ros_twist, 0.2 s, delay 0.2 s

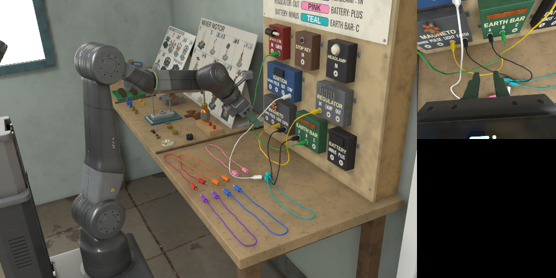R 622 67 979, 61 -7 -79, -11 -99 0, 26. Base. Camera -46 -1096 1541, 36 83 -42, 91 -42 -6

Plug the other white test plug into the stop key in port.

twist: {linear: {x: -0.125, y: -0.119, z: -0.177}, angular: {x: -0.07, y: -0.27, z: -0.56}}
gripper: {position: 0.026}
cmd_vel: {linear: {x: 0.000, y: 0.000}, angular: {z: 0.00}}
